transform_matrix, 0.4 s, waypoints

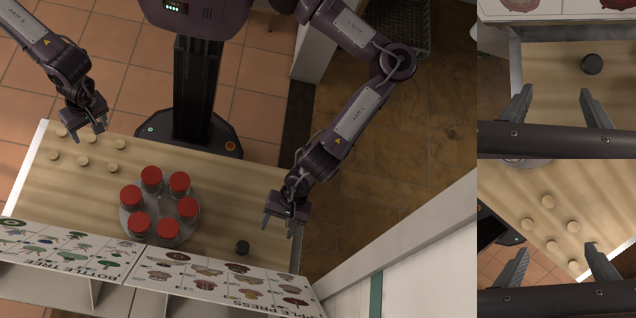R 385 -206 1073, 0 0 -100, 76 -65 0, 73. L 532 332 1013, 33 -6 -94, -13 -99 2, 62. Base. Camera 948 137 2227, -44 4 -90, -16 98 13
right matrix: 0.647 0.763 -0.002 0.385 0.763 -0.647 0.002 -0.206 0.000 -0.003 -1.000 1.073; gripper: 0.073
left matrix: 0.937 -0.125 0.326 0.532 -0.113 -0.992 -0.056 0.332 0.330 0.015 -0.944 1.013; gripper: 0.062
base: 0.000 0.000 0.000

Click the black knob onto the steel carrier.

right matrix: 0.647 0.762 -0.003 0.385 0.762 -0.647 -0.001 -0.206 -0.003 -0.002 -1.000 1.073
left matrix: 0.843 0.510 0.173 0.547 0.499 -0.860 0.104 0.329 0.202 -0.001 -0.979 1.004
